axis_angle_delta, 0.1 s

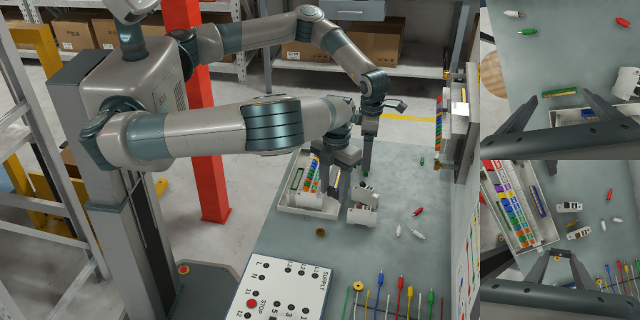R 567 -35 127, 0 0 -100, 83 -56 0, 51. L 652 244 50, 0 0 -100, -4 -100 0, 115. Base. Camera 624 -988 977, -25 76 -61, 97 24 -9

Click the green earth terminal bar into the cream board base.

right position: -5.8 2.2 -1.4; rotation: 0.01 0.02 1.00 21.2; gripper: 3.8
left position: 0.0 0.0 0.0
base: 0.0 0.0 0.0
